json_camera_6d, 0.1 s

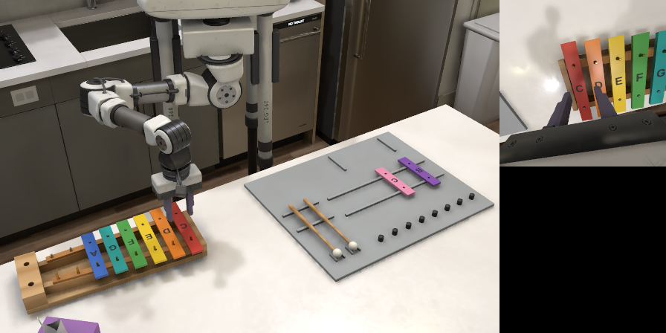R -174 114 1420, -1 81 59, -89 26 -37, 42. Base. Camera 1041, 0 -81 -59
{"arm": {"position": [-0.174, 0.114, 1.420], "rotation": [0.450, 0.526, -0.722, -0.893, 0.260, -0.367], "gripper": 0.042}, "base": [0.000, 0.000, 0.000]}

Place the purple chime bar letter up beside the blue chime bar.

{"arm": {"position": [-0.121, 0.101, 1.438], "rotation": [0.454, 0.524, -0.721, -0.891, 0.267, -0.367], "gripper": 0.042}, "base": [0.000, 0.000, 0.000]}
